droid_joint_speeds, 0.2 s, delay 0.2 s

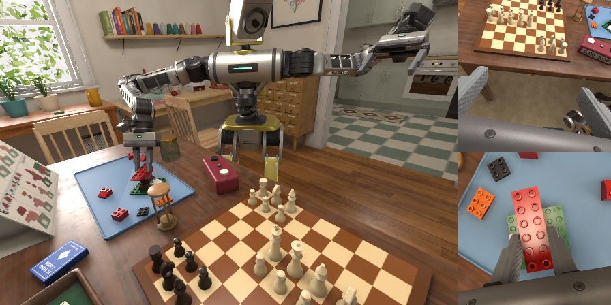R joints 59 71 -73 117 -121 65 43, 452 -296 85, 42 5 -91, 13 -99 1, 31. L joints 102 126 -71 115 -46 80 -45, 266 435 352, 62 -50 -61, -65 -76 -5, 110. Torso joints 360. Base. Camera 986 155 428, -87 -23 -43, -23 97 -6

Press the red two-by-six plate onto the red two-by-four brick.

[0.00, -0.01, 0.00, -0.01, 0.00, -0.01, 0.00, 0.53, 0.00, 0.00, 0.00, 0.00, 0.00, 0.00, 0.00, 0.00, 0.001, 0.000, 0.000, 0.00]
